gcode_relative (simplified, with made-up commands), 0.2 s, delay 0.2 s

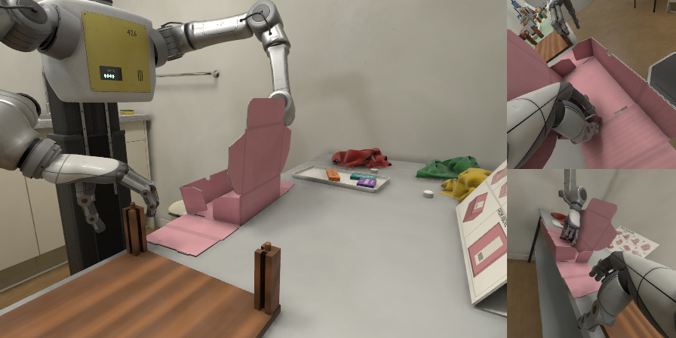R 515 -302 825, 9 31 -95, 67 69 29, 79, tips 11 4 134, 24 100 136, 6 99 135, -12 99 132. L 588 91 789, -6 23 -97, -6 97 23, 0, tips 18 -47 131, 25 -62 133, 6 -61 130, -18 -118 129. Base. Camera 980 -608 1037, -50 83 -24, 85 52 1

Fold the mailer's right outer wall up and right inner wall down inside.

T1 G91 G1 X6.0 Y5.9 Z6.4 A-2.5 B2.0 C-2.8 S80.1
T1 M100 (thumb) 0.1 -1.1 0.0
T1 M100 (index) 0.0 4.6 0.0
T2 G91 G1 X0.0 Y0.0 Z0.0 A0.0 B0.0 C0.0 S0.1
